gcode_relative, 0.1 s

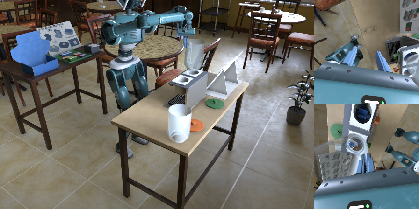R 535 29 418, 0 -1 -100, -84 -54 0, 3. L 332 277 391, 0 0 -100, 88 -47 0, 55. Base. Camera 1453 -1542 1009, -51 69 -51, 80 60 1

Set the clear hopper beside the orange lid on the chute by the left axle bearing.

T1 G91 G1 X-0.1 Y0.3 Z-0.4 A0.1 B-0.1 C0.0 S0.3
